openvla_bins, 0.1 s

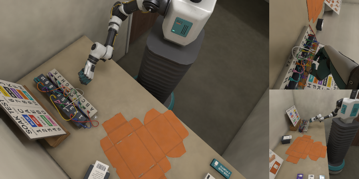R -341 -59 1175, -85 43 28, 34 88 -32, 3, tips 17 33 106, 18 59 108, 7 43 74, -10 40 66, -21 39 60. Base. Camera 2041, 11 -40 -91

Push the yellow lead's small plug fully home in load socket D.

129 135 129 126 126 122 1 128 128 128 128 128 128 128 128 128 128 128 128 128 128 128 128 128 128
